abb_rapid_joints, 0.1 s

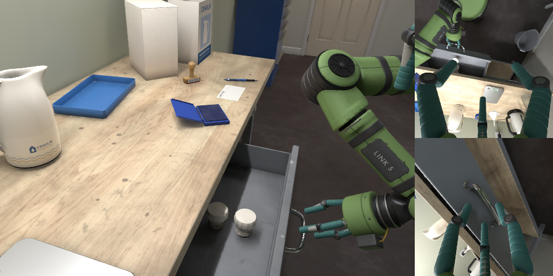R joints 94 18 -127 126 59 -107 69, 400 -195 82, 44 -60 -67, -51 44 -74, 52. L joints 142 -10 -133 38 -22 107 -143, 477 -7 482, 0 0 -100, 0 100 0, 102. Torso joints 621. Camera 820 153 594, -35 -78 -52, -92 39 4
T_ROB_R: MoveAbsJ [93.9,18.0,-127.1,126.4,59.2,-106.5,69.2], vmax, fine, tool0;
T_ROB_R: g_MoveTo 51.6;
T_ROB_L: MoveAbsJ [142.4,-9.9,-133.3,38.0,-21.6,107.3,-142.8], vmax, fine, tool0;
T_ROB_L: g_MoveTo 102.0;
Set_torso [621.1];

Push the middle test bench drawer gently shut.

T_ROB_R: MoveAbsJ [90.7,14.4,-133.5,121.5,54.2,-106.7,73.0], vmax, fine, tool0;
T_ROB_L: MoveAbsJ [142.4,-10.0,-133.2,37.9,-21.6,107.3,-142.8], vmax, fine, tool0;
